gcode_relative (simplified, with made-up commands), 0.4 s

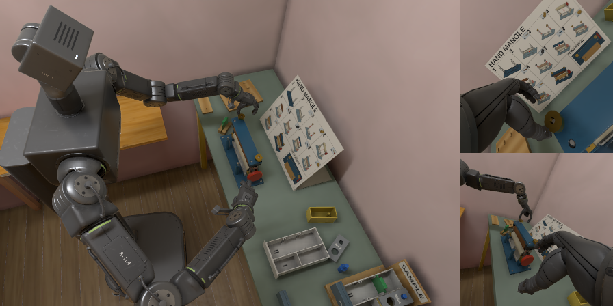R 482 -119 1094, -10 42 -90, 56 77 30, 67, tips 13 0 105, 20 79 106, 5 79 106, -8 34 55, -18 33 50. L 591 299 1028, 0 0 -100, -100 -6 0, 53, tips 10 -4 104, 20 -69 105, 6 -69 106, -8 -34 55, -18 -32 50. Base. Camera 353 -565 2050, 11 54 -83, 99 -14 3

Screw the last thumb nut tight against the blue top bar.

T1 G91 G1 X1.0 Y0.7 Z-0.3 A0.0 B0.0 C0.0 S67.1
T2 G91 G1 X3.5 Y-22.4 Z-0.5 A0.0 B0.0 C0.0 S41.0
T2 M100 (thumb) 2.5 -4.2 -0.6
